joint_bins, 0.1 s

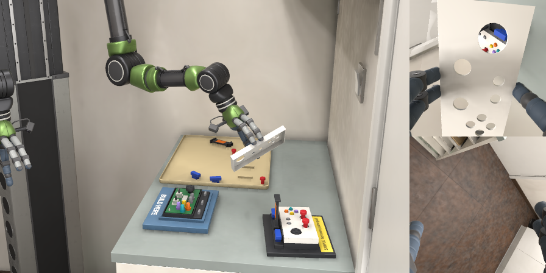R joints 0 -35 130 0 -99 0, 310 -221 1003, 58 0 -82, 82 0 58, 126, tips 0 -75 146, 12 74 147, -12 74 147. L joints 15 2 97 -12 -75 -37, 613 356 1029, 83 -3 -56, -47 51 -72, 80, tips 0 48 145, 12 -49 147, -12 -49 147. Torso joints 823. Base. Camera 1600 -653 1534, -73 61 -32, 64 77 0

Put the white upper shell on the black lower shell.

128 128 128 128 128 128 255 128 128 128 128 128 128 128 128 128 121 128 128 122 126 109 130 128 128 128 128 128 128 128 128 128 128 128 128 128
